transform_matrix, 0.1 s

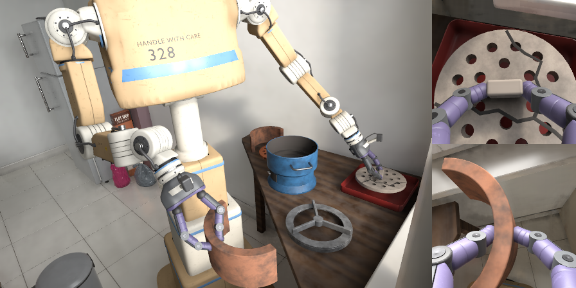R 490 -122 269, 58 23 -78, 11 -97 -21, 11, tips 0 -14 145, 0 14 146. L 321 611 76, 51 34 -79, 55 -84 0, 29, tips 0 24 145, 0 -22 146. Base. Camera 894 -248 682, -84 33 -43, 41 90 -11
right matrix: 0.803 0.114 0.585 0.490 -0.033 -0.972 0.234 -0.122 0.595 -0.207 -0.777 0.269; gripper: 0.011; thumb: 0.000 -0.014 0.145; index: 0.000 0.014 0.146
left matrix: 0.661 0.549 0.511 0.321 0.431 -0.836 0.339 0.611 0.614 -0.004 -0.790 0.076; gripper: 0.029; thumb: 0.000 0.024 0.145; index: 0.000 -0.022 0.146
base: 0.000 0.000 0.000

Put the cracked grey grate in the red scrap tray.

right matrix: 0.803 0.114 0.585 0.490 -0.037 -0.970 0.240 -0.123 0.595 -0.214 -0.775 0.271; gripper: 0.000; thumb: 0.000 0.016 0.127; index: 0.000 -0.026 0.119
left matrix: 0.660 0.558 0.504 0.319 0.435 -0.830 0.350 0.622 0.613 -0.011 -0.790 0.045; gripper: 0.014; thumb: 0.000 -0.008 0.131; index: 0.000 0.021 0.121
